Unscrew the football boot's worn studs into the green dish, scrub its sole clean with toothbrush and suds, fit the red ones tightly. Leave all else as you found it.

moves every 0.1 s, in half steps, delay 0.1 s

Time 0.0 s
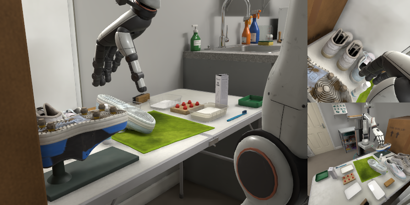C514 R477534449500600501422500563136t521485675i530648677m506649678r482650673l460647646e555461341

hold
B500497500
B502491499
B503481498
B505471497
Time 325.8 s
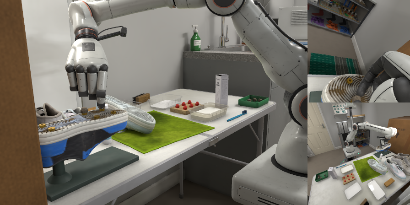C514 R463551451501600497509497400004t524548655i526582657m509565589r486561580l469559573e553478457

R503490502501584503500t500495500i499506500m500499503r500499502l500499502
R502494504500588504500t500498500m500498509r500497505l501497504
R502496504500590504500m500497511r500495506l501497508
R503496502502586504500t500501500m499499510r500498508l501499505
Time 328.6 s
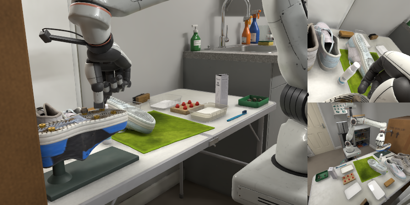C514 R465551452499600504508496600008t524545655i525588657m509561605r486557593l470555584e569468435

hold
hold
Rt500505500i501495500
hold
Ri501495500
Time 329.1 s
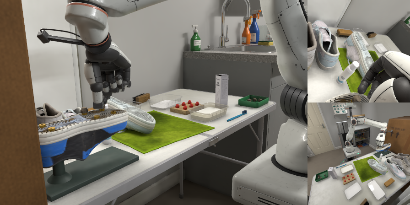C514 R465551452500600504509496600007t524546655i525587657m509561605r486557593l470555584e567469434

Rt500499500i500495500
Rt500498500i500495500
Ri500495500
Rt500502499i500498498
R503500499t501504498i501497497m500500497r500500497l500501498
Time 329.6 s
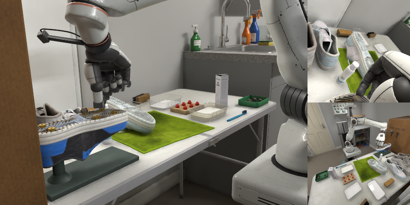C514 R465551452500600504509496600002t524548655i526581658m509561605r486557593l470555584e567469435

Rt501505498i501496497m500499495r500500496l501500496
Rt501505499i501494498m500500495r500500496l501501496
R502498501500480500500t500506498i501493497m500500495r500500496l501501496
R502498501500450500500m500500495r500500496l500501497
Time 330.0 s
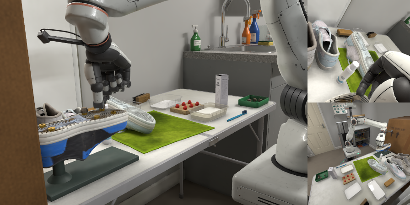C514 R465551452500600504509496600001t525549654i526581657m509561601r486557590l470556581e567468435

R502498504500428500500t500507497i501492496m500500496r500501496l500501497
R501498503499414502500m500500496r499501496l500501497
R501498503499410502500m500500496r499501496l500501497
R502500501499408502500
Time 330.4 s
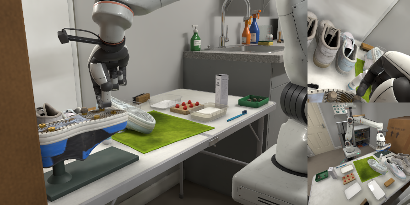C514 R464551452499600503453497588001t524549654i526581657m509561594r486558584l470558576e586462439

R502500501499414502500m500501497r500501497l500501497
R502500501498428503500
R502500501498440503500m500502498r500502498l500501498
R503500499499450502500
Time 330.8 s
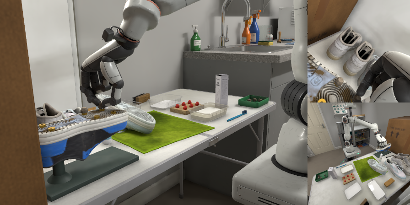C514 R464551453498600502414497550001t524549654i526581657m509562591r486559581l469559573e596460441

R503500499499456502500
R503500499499462502500m500501499r499502499
R502500501499464502500
R502500501499464502500
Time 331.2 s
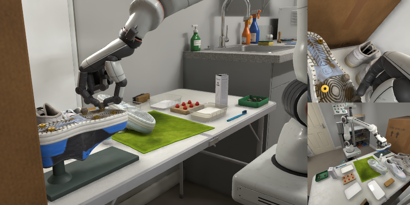C514 R464551453497600502402497518002t524550654i526581657m509564589r486561580l469559572e598460442

R502500501497464501500
R502500501498464499500
R502500501498460499500
R503500499497456501500
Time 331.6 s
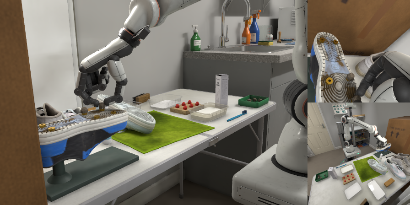C514 R463551453497600501401497490002t524550654i526581657m509564589r485561579l469559572e596461443

R503500499497450501500
R501500498497444501500
R501500498498438499500
R501500498498430499500
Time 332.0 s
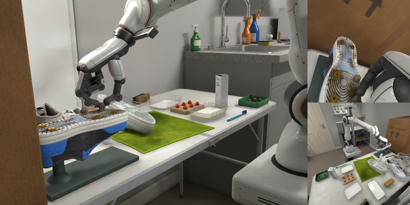C514 R463551452497600500411497454002t524549654i526581657m509564589r485561579l469559572e589462446

R501500498498426499500
R503500499498428499500
R503500499498444499500
R502500501499472497500
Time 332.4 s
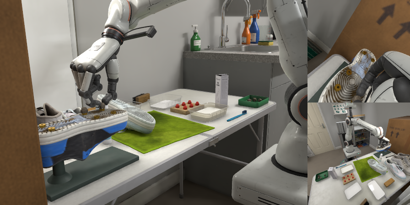C514 R463551452497600498447497415002t524549654i526581657m509564589r485561579l469559572e574466452

hold
Rt501506498i501493497
Rt501503499i501495498
R504498500i501496498m500499502r500499501l501499501
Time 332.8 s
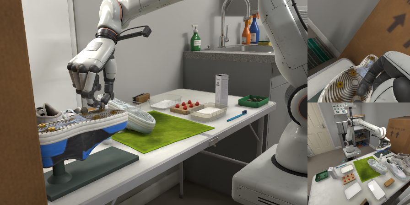C514 R463551452498600498458497409002t524549654i526581657m509564589r485561579l469559572e569468453

R504496500i501495498m500499503r500499502l501499502
R503494499t500504498i501495497m500499502
R504488500t500505498i501494497m500500499r500501500l501500500
R505474503500502500500r500501498
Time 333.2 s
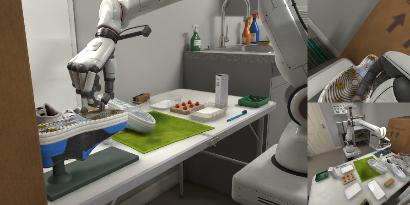C514 R463551452499600498458497409002t524549654i526581657m509563591r485560581l469559574e569468453

R509452508500504500500l500501499
R528448524500512500500m500501499
R561468554500528500500
R584490577500540500500t500506498i501493497
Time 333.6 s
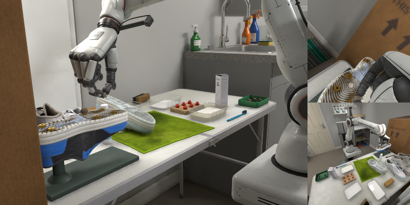C514 R467542456498600498451497413002t524549655i526581657m509564589r486561580l468559573e578465452

R592498584500544500500t501507497i502493496
R592500584501544498500
R593500585501542498500i501493496
R593500585501542498500
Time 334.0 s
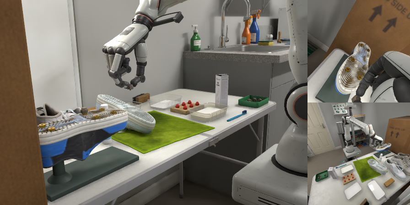C514 R484542472497600498428496430002t525549655i526581657m509564589r486561580l468559573e594461448

R593500585502544497500
R590500583505544496500
R591500586505544496500
R590500583502542497500
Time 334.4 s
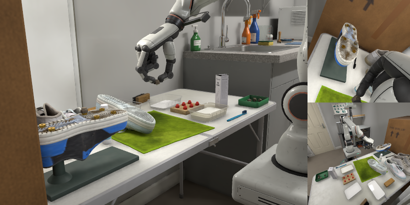C514 R507542492497600499408496462002t525549655i526581657m509564589r486561580l468559573e609460436

R591502586502542497500
R591502586502542497500
R589500585502544497500
R591500586503544495500
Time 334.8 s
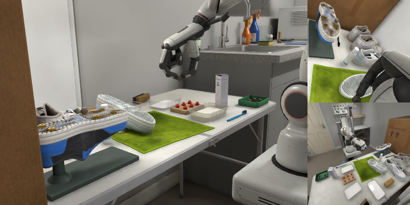C514 R524542508496600499401496489002t525549655i526581657m509564589r486561580l468559573e611461430

R591500586501544494500
R591500586502544497500
R591500588502544497500
R591500586502542497500
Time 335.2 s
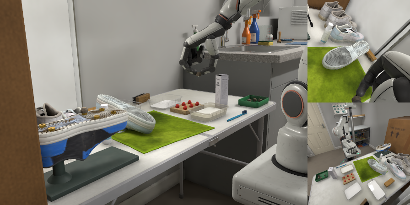C514 R547542528497600500404497527002t525549655i526581657m509564589r486561580l468559573e607461427

R590500587502544497500
R590502587501544494500
R591500586501544494500
R591500586502544497500
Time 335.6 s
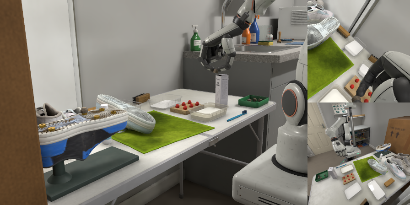C514 R567543547498600500417499556002t525549655i526581657m509564589r486561580l468559573e604461432

R591500588502544497500
R591502588502544497500
R591500588502544497500
R592500587502546497500
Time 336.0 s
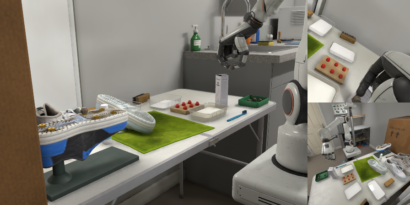C514 R584543563499600500437500577002t525549655i526581657m509564589r486561580l468559573e604460439

R590500587503546495500
R588500586503544495500
R590502587502544497500
R582512578502538497500
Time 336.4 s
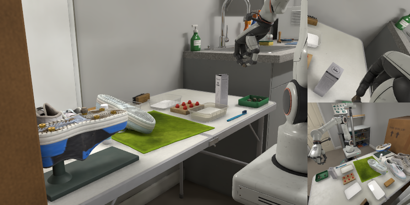C514 R604543581499600499466500594002t525549655i526581657m509564589r486561580l468559573e606461452

R565530563504532498500
R544548543504524498500
R523556523
R508558510502504497500
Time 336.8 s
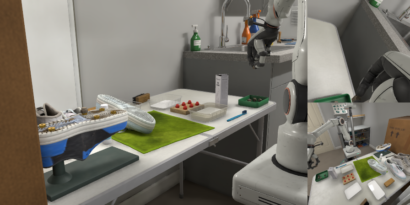C514 R619549595499600499490501600002t525549655i526581657m509564589r486561580l468559573e608463463

R501556503
R497550501
R498544499
R498534499
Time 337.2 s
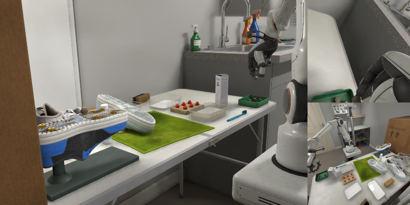C514 R620561596500600499492501600002t525549655i526581657m509564589r486561580l468559573e609464468

R498516499
hold
hold
hold
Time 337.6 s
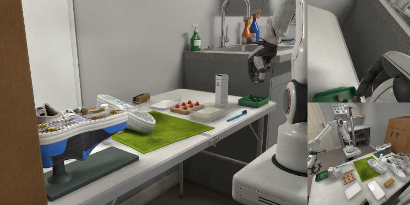C514 R620565596500600500492500600002t525549655i526581657m509564589r486561580l468559573e609465469

hold
hold
R498498496
hold
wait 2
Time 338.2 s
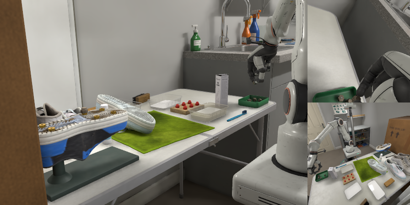C514 R620565596500600500492500600002t525549655i526581657m509564589r486561580l468559573e609464468

R495520474
R491544450
R490558443
R492562451
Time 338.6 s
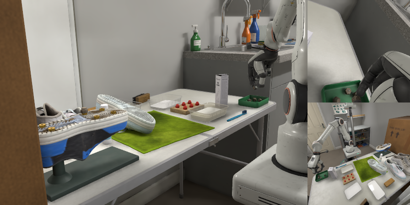C514 R618573588500600500492500600002t525549655i526581657m509564589r486561580l468559573e608463464

R497558470
R499542490
R499524497500500500500
hold
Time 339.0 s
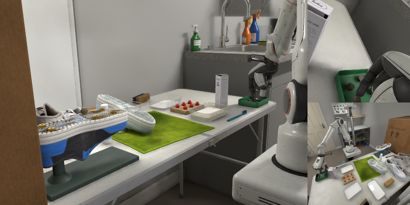C514 R618583584500600500492500600002t525549655i526581657m509564589r486561580l468559573e609464465

R500498500
hold
hold
hold
Rt500504498i501497498
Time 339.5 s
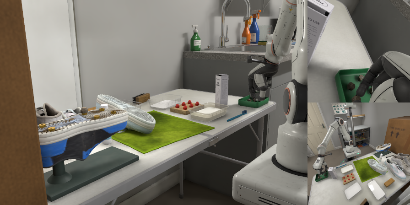C514 R618583584500600500492500600002t525549655i526581657m509564589r486561580l468559573e609464466

Rt501500500i500499500
Rt500499500i500501500
Rt500498500i500502500
Rt500497500i500503500
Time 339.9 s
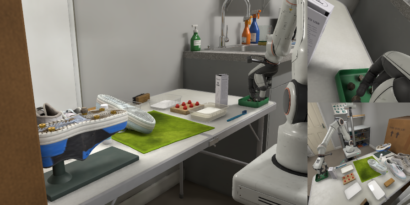C514 R618583584500600500492500600003t525548655i526581657m509564589r486561580l468559573e609464466

Rt500495500i499507500m500499504r500499502l500499502
Rt500498500m500499508r500500505l501497507
Rm500499508r500499506l501498504
Ri500500499m500500508r500495506l502497505
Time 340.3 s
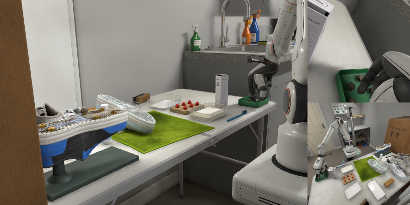C514 R618583584500600500492500600010t525545655i525589657m509563596r486560585l469557578e609464466

Rm500499507r500496506l501498504
Rm500498505r500499507l501498504
Rm500500503
Rm500500502l501500502
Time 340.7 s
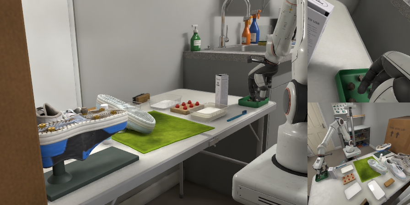C514 R618583584500600500492500600008t525545655i525588656m509561603r486557593l470554582e609464466

Rr500500501
Rl500501502
Rm500500501
hold
R498482499
R498454499
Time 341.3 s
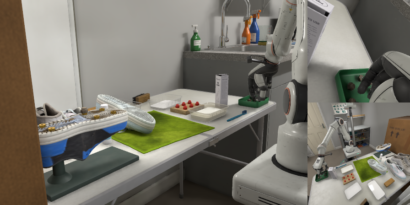C514 R618583584500600500492500600008t525545655i525588656m509561605r486557594l469555585e609464466

R501426498
R501414498
R500410500
R498410499
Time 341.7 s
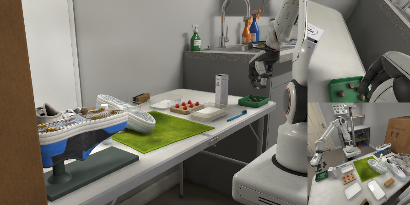C514 R618567584500600501492499600008t525545655i525588656m509561605r486557594l469555585e607462459

R498408499
R498406499
R488408497497498501500
R467412496495498501500
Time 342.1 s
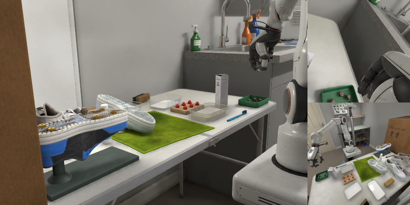C514 R617545584500600500492500600008t525545655i525588656m509561605r486557594l469555585e606461451

R438428495492496502500
R406460492487494502500
R384488490485492502500
R376504485485492502500
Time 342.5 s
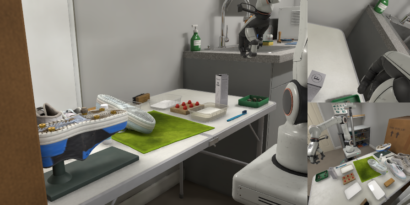C514 R601535582499600494489506599008t525545655i525588656m509561605r486557594l469555585e605461451

R375508478485492502500
R374510472485494502500
R379508468486494501500
R377508463487496499500
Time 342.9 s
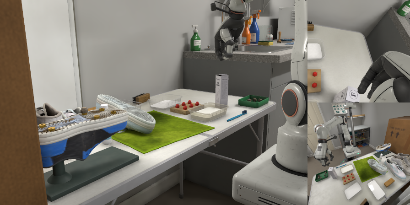C514 R571537576500598481484519597008t525545655i525588656m509561605r486557594l469555585e601461456

R382506459488496497500
R384506453489496495500
R383504445489498495500
R388504441491500495500
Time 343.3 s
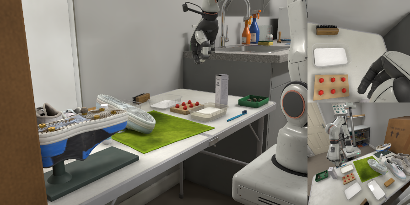C514 R545538566505596473483528595008t525545655i525588656m509561605r486557594l469555585e596462459

R391504436494500494500
R393504430494500494500
R397500428495500492500
R400500423497502493500
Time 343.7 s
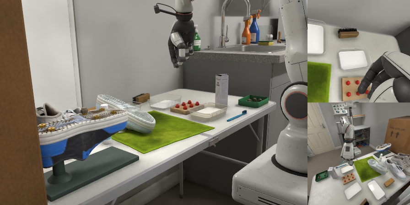C514 R524539553509595470485531594008t525545655i525588656m509561605r486557594l469555585e591463460

R403500417500502493500
R408498413501502494500
R411498411503504495500
R414496406503504495500
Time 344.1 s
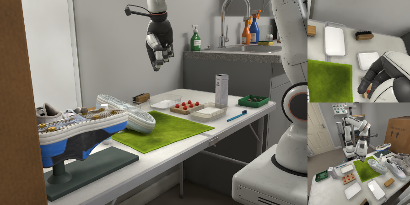C514 R501539533515595471489530595008t525545655i525588656m509561605r486557594l469555585e582465458

R418496403506504494500
R423496399508504495500
R428494395508504498500
R433494394509506501500
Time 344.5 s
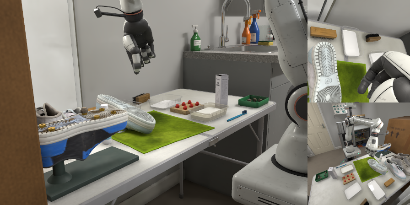C514 R483538511517596477494524597008t525545655i525588656m509561605r486557594l469555585e574466454

R437492389511506502500
R442492387512504503500
R448490382513504506500
R455490381513506506500
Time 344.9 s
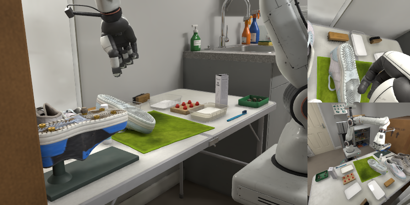C514 R469537487514598487498514599008t525545655i525588656m509561605r486557594l469555585e568468447

R461488380512506507500
R466488379513504510500
R472486377512504512500
R475486375512504514500
